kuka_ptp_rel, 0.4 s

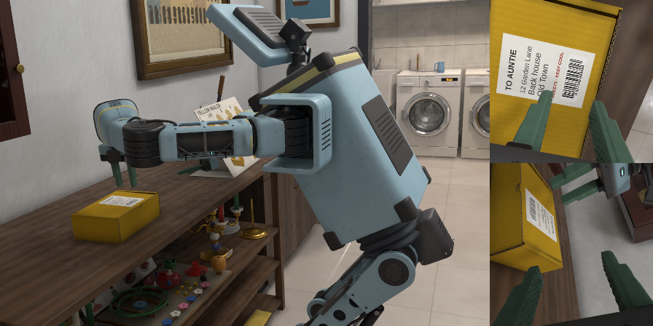R joints 117 33 -110 120 -21 -38 25, 521 43 958, 61 78 -14, 20 3 98, 60. L joints 120 41 -84 84 95 -91 -41, 584 232 939, 0 -13 -99, -100 -10 1, 38. Torso joints 376. Base. Camera -361 1370 1344, 43 -87 -25, -90 -43 -5

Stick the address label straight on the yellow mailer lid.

R: PTP_REL {A1 -0.01, A2 0.15, A3 0.02, A4 0.11, A5 -0.09, A6 0.03, A7 0.03}
L: PTP_REL {A1 1.88, A2 9.40, A3 1.05, A4 -0.88, A5 1.71, A6 -3.37, A7 -9.69}
L: GRIP(69.8)
